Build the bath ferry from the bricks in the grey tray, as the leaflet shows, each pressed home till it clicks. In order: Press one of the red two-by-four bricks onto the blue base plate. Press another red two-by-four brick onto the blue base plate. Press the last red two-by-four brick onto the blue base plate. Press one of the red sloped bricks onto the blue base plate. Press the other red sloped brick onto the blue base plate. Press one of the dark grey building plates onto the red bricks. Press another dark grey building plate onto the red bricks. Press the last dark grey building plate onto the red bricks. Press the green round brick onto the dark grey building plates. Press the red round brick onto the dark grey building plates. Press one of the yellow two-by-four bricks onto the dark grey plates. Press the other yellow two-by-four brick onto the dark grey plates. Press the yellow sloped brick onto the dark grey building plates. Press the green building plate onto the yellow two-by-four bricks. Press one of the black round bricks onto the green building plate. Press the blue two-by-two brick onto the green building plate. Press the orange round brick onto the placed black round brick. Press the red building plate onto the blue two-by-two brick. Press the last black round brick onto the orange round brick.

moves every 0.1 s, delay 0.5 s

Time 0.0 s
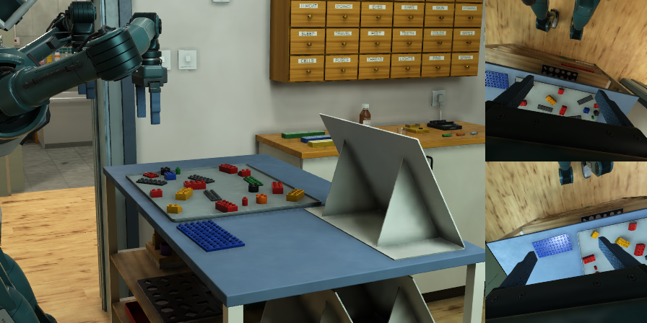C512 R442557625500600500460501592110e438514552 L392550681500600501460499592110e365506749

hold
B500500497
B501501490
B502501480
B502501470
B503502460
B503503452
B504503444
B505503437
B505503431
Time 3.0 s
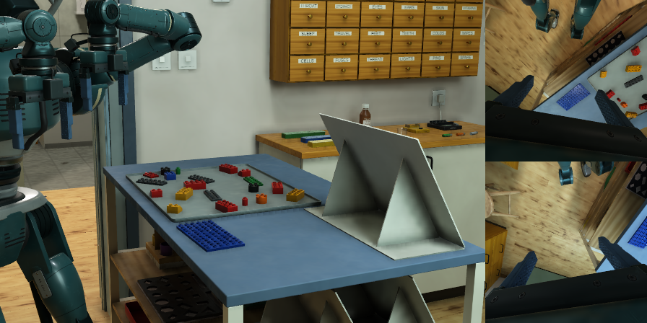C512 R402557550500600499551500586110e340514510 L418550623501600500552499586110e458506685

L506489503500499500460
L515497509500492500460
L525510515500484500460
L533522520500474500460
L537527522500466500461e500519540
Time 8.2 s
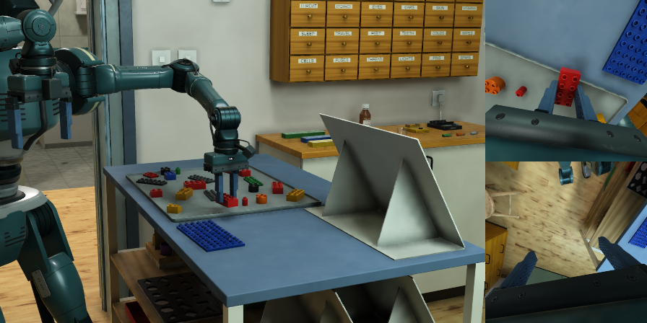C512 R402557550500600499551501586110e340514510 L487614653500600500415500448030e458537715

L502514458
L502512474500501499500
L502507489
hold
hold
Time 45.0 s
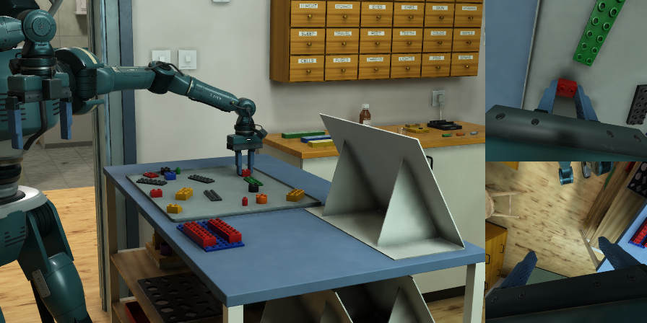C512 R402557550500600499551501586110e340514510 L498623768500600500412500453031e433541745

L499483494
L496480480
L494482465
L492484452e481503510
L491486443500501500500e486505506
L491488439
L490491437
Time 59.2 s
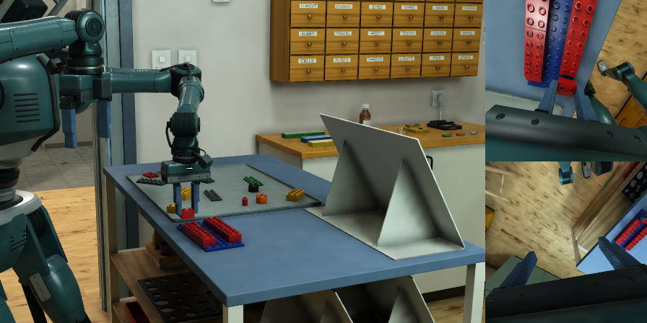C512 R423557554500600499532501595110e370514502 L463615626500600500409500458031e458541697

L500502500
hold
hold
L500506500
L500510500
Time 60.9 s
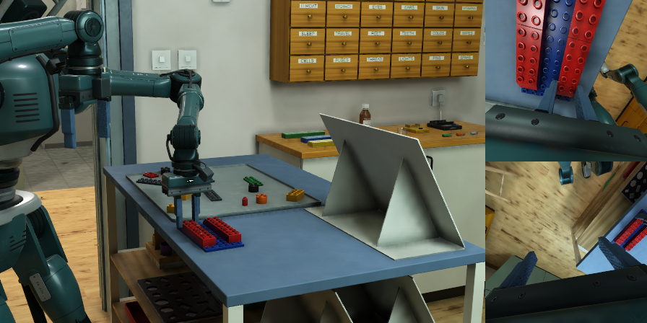C512 R423557554500600499532501595110e370515502 L463622625500600500409500458035e458544696

hold
L500491500
L501481503500500500506
L503480515
L505484529500501500500
L507485544500503501500
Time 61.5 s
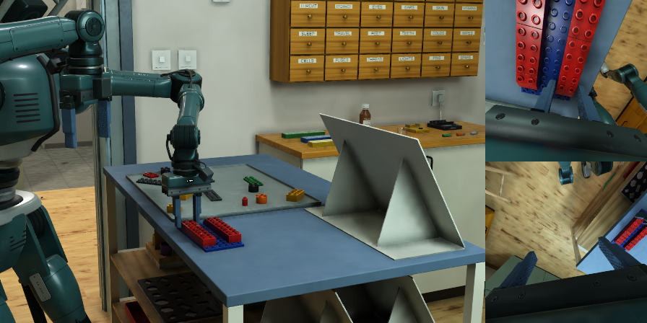C512 R423557554500600499532501595110e370514502 L463622625501600500409501458037e458544696

Re500500500 L509486554500503501500e480489549
L509490559500504500500e474491551
L509493561501504500500e470496549
L509497562501504500500e467500545
L510499563500504500500e464502541
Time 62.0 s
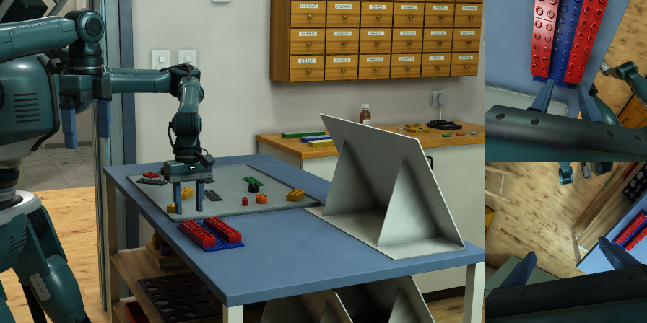C512 R423557554500600499532501595110e370514502 L465614634501600500409501459043e454539709

L510502562500504500500e463503537
L510506561501504500500e465504530
L509511557501504500500
L508514551501503500500
L506514537
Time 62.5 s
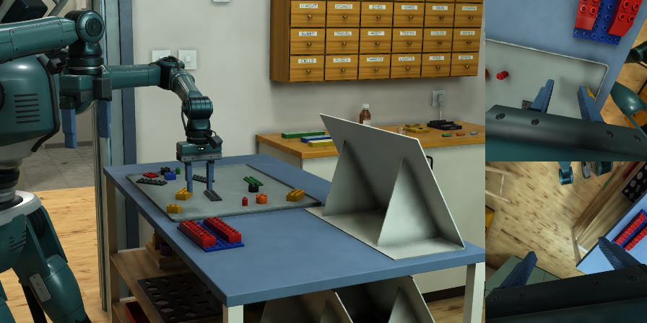C512 R423557554500600499532501595110e370514502 L469609667500600500406500466043e437537735

L503511523
L502505510
hold
L500500500
hold
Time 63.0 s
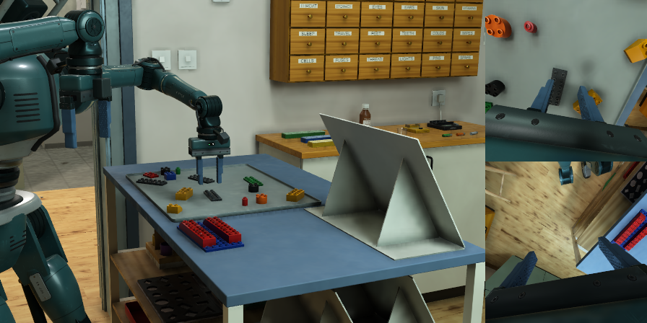C512 R423557554500600499532501595110e370514502 L474614697500600500404500472043e421539747

L500502500
L501510500
L502518501
L501519501
L500516501
L500510500
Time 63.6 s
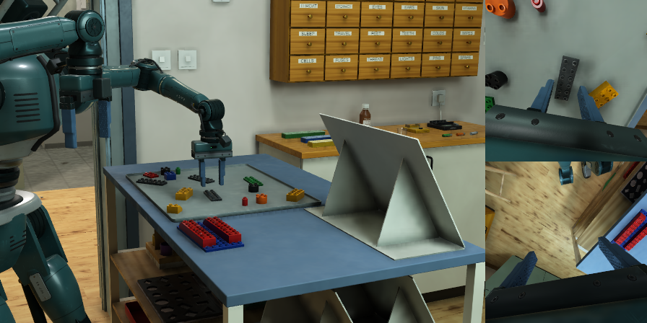C512 R423557554500600499532501595110e370514502 L474617701500600500404500472043e420539748

hold
hold
L500500500500500500478
hold
hold
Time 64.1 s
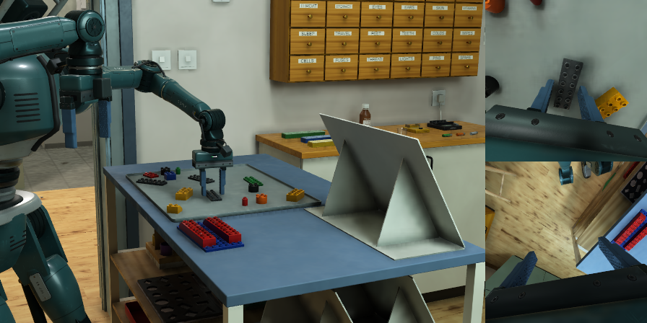C512 R423557554500600499532501595110e370514502 L475625702500600500404500472043e423541746

hold
hold
hold
hold
L500491497500501500500
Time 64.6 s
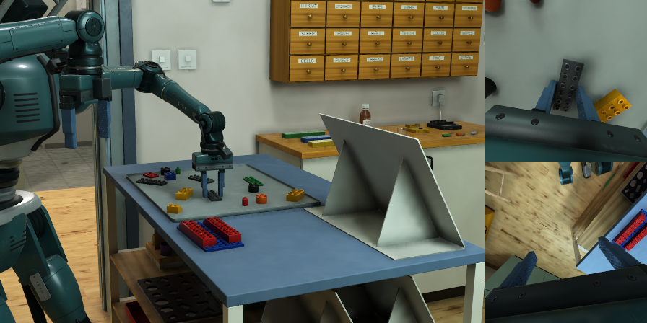C512 R423557554500600499532501595110e370514502 L475625701500600500404500472031e423541746

L501483490500503500500
L502481474500509500500
L503482458500515500500e524495485
L504484445500520500500e533494475
L505487437500524500500e538494467
L505491433500528500500e540495460
L505492434499529500500e537495456
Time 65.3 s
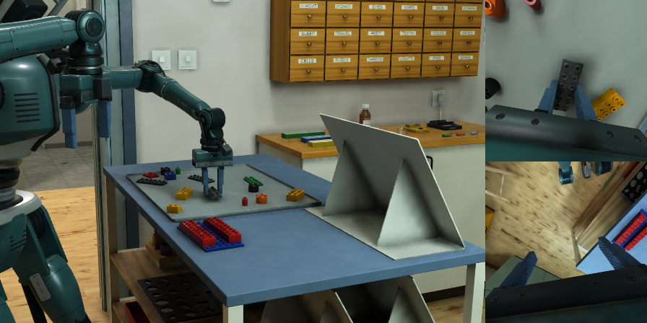C512 R423557554500600499532501595110e370514502 L475619696500600500402500478031e424540745

L504494435499529500500
L504496433500530500500
L504497432500531500500
L505499434499530500500
L504500435499528500500
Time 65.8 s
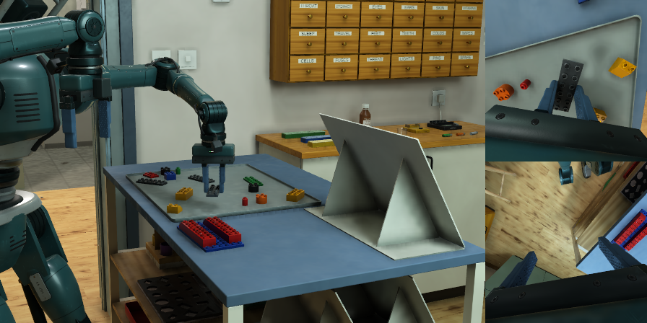C512 R423557554500600499532501595110e370515502 L478613667500600501402500519031e444537726

L504503434499527500500
L504507438499524500500
L504511444499520499500
L503512459499513499500
L502510474500507499500
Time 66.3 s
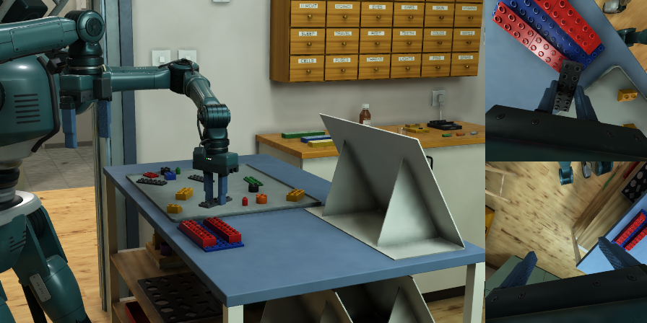C512 R423557554500600499532501595110e370515502 L481612627500600500432499573031e458538695

L502506489500503499500
hold
hold
L501500501
hold
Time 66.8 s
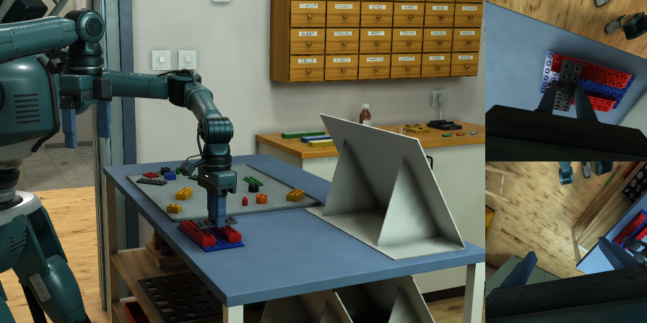C512 R423557554500600499532501595110e370515502 L483616602500600500457500590031e459544669

L502501500
L503502501
L503503502500499500500
L503503502
L502503501
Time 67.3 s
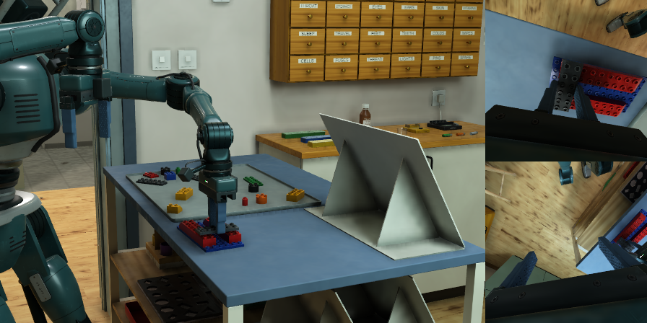C512 R423557554500600499532501595110e370515502 L483617600501600500459500591031e459544668

L501503500
hold
hold
hold
L499501500
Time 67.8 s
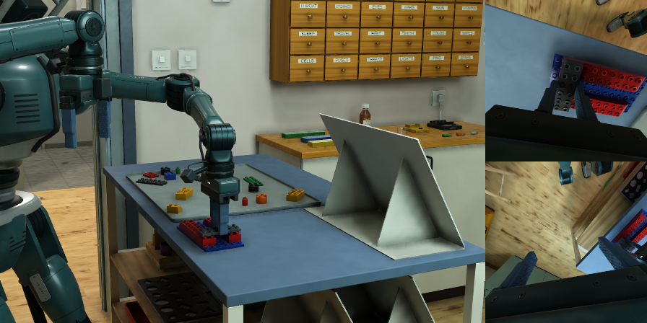C512 R423557554500600499532501595110e370515502 L485618601500600500458500591031e459545668

hold
L499501499
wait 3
L499507500
L499512500
L499516500
L500519500
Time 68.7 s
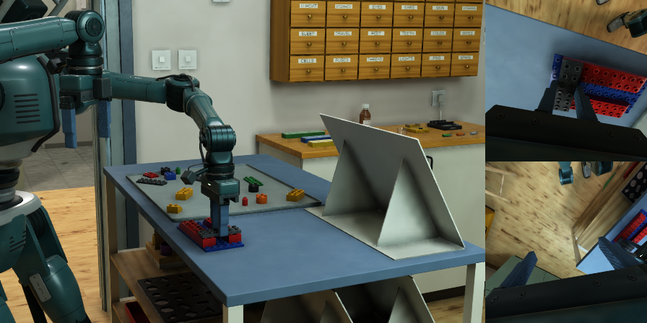C512 R423557554500600499532501595110e370515502 L485619601501600500458500591031e459545668

L499517500
hold
hold
L499509500
L499502500500500501510
L499500500500500501507
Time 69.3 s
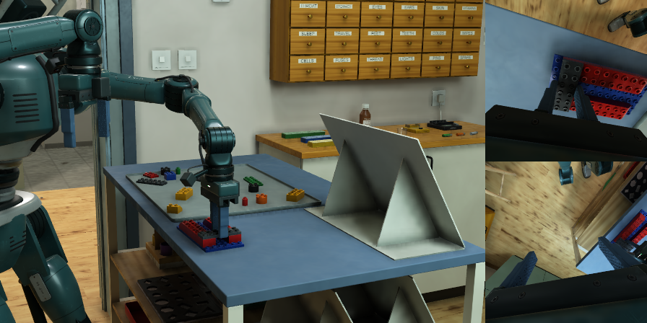C512 R422557554500600499532501595110e370515502 L485620601501600500458501591031e458546668

hold
hold
hold
hold
L500490502e501492503
L499481506500499500506e502487509
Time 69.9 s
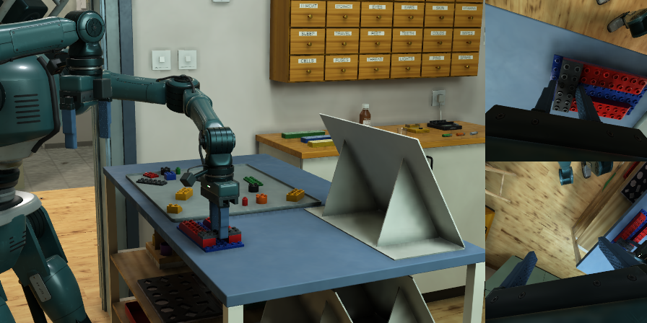C512 R423557554500600499532501595110e370515502 L484620600501600500458500591038e459546668

L496481519500494500500e504485521
L491486534500488500500
L488488549500482500500
L485490559500477501500
L484494563500474501500
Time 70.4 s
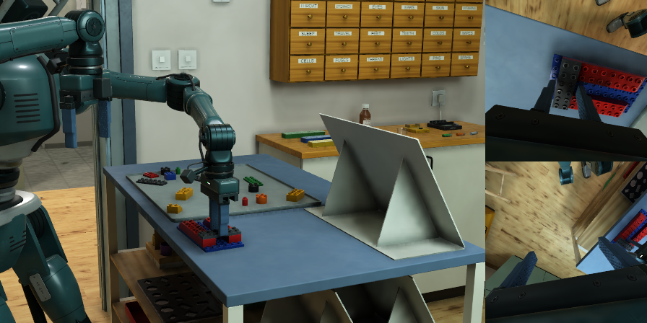C512 R423557554500600499532501595110e370514502 L484615602501600500457500590038e459543670

L483497564501472501500
L482498563501471501500
L481498563501471500500
L481499563501470500500e468498557
L480500563500468501500e461499555
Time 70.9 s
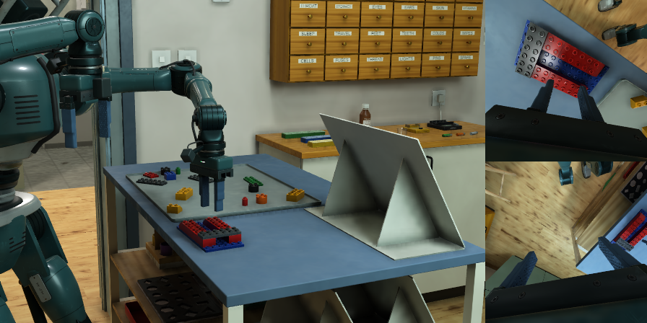C512 R423557554500600499532501595110e370515502 L477610628500600499429501570044e458536698

L479501564500468501500
L478501562501468501500
L477500563501468500500
L476501563501468500500
L476502561501469501500
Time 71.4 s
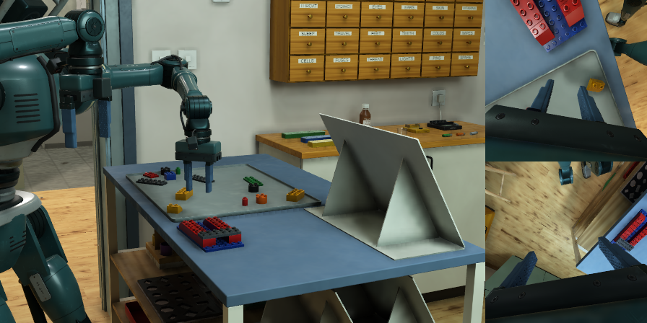C512 R423557554500600499532501595110e370514502 L466608662500600500402500520044e441535730

L474503561501469501500
L472503560501470500500
L470503559500472500500
L468504558500473500500e428504501
L466506556501474501500e436505494
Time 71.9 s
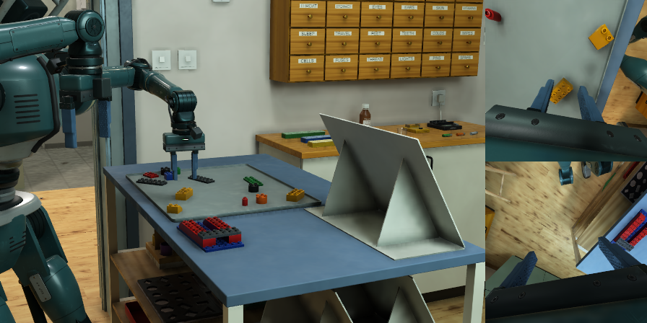C512 R423557554500600499532501595110e370515502 L453609695500600500408500461044e408541753

L466509551501477501500e444503490
L468512545501480500500e452501488
L475512533501486500500
L484510520500493500500
L493506509500497500500
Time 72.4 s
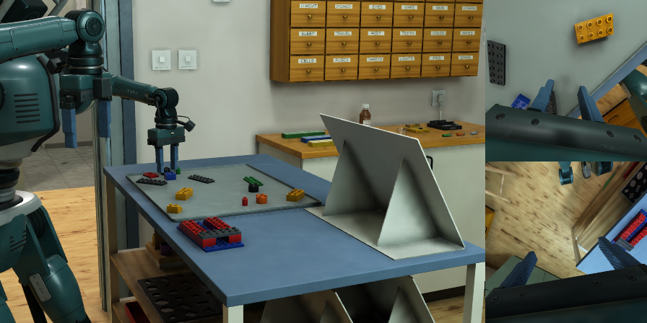C512 R423557554500600499532501595110e370514502 L436611726500600499440499420044e369544756

L498502503
hold
hold
L500509498500502500500
L501518496
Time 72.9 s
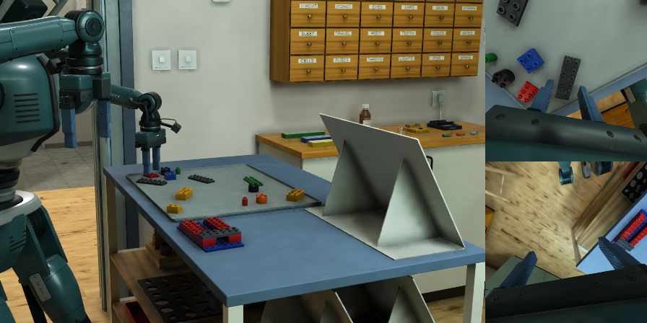C512 R423557554500600499532501595110e370515502 L425616741500600499460500408044e353544752

L501520497501501500500e506504502
L500517499e505505501
L500510500500501500500e503505500
Le501502500
hold
L500499500500500500478
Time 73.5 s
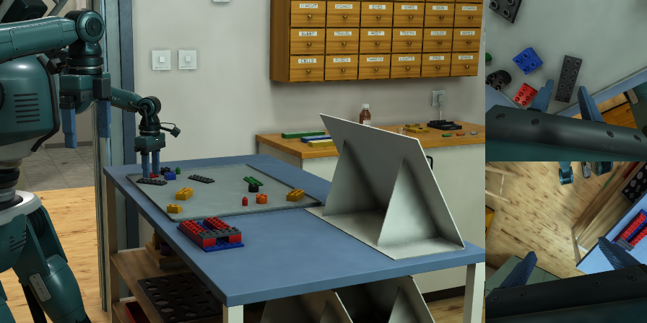C512 R423557554500600499532501595110e370514502 L425622740500600500458500409044e355545752

hold
L500500500
hold
hold
hold
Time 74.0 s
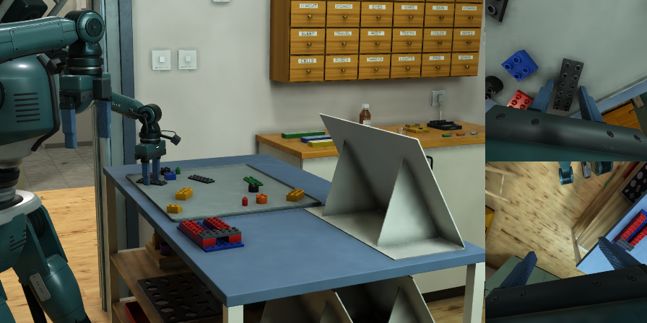C512 R423557554500600499532501595110e370514502 L425625740500600500458500409043e355545753

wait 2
L501490499500499500500
L503480497
L508479491500498500500
L515482483500496500500e514502505
L525488473500494500500e531507508
